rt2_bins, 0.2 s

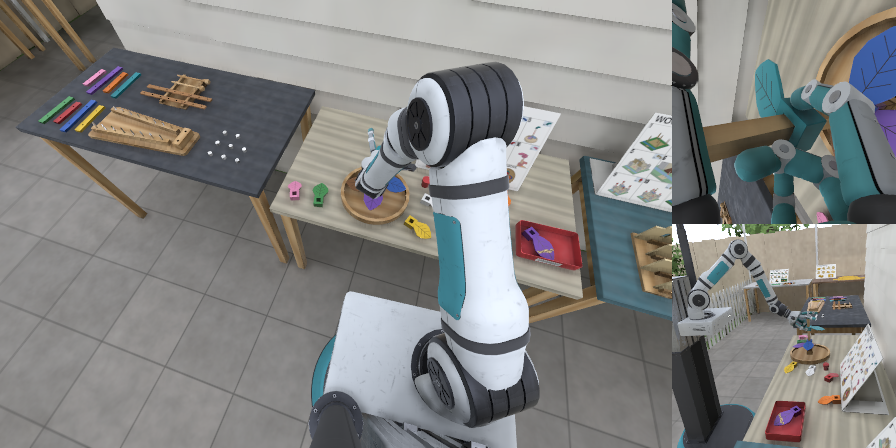R 667 196 928, 83 -7 -56, -39 64 -66, 86, tips 0 -107 139, 23 -8 147, -12 -17 93, -15 20 147, -97 -32 140. Camera 6 203 1649, 47 11 -88, 23 -97 0

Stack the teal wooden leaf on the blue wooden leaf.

0 128 128 101 128 128 128 141 128 128 128 128 128 128 128 128 128 128 128 128 128 128 128
